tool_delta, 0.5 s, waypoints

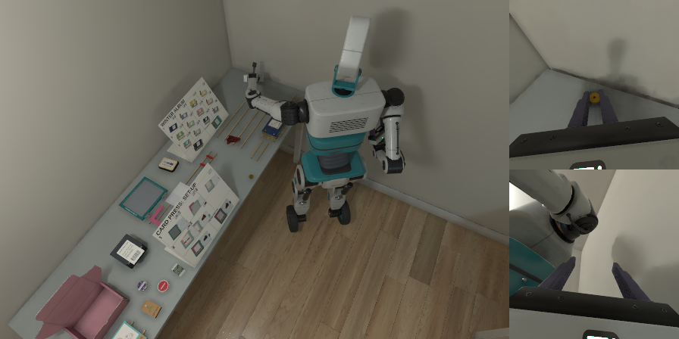R 573 1237 1105, -23 -89 38, 71 12 70, 90. L -89 1467 1681, 0 64 77, 100 0 0, 23. Base. Camera 1487, -5 85 53, 100 6 0

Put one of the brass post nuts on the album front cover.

R500500500 L542507459497499502477 B500500500
